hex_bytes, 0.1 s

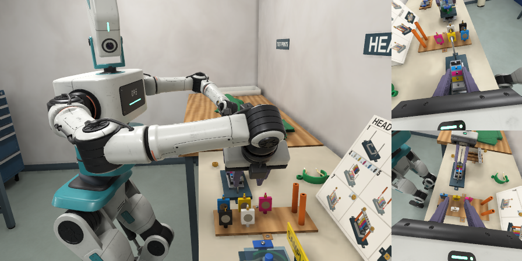R 114 338 623, 1 76 66, 100 0 -1, 48. L 113 432 872, -1 70 -71, -100 0 1, 35. Base. Camera 489, -2 30 95, 100 6 0

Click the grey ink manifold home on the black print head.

800800800800800800A0E7F67FF80B800800800FDA800800800
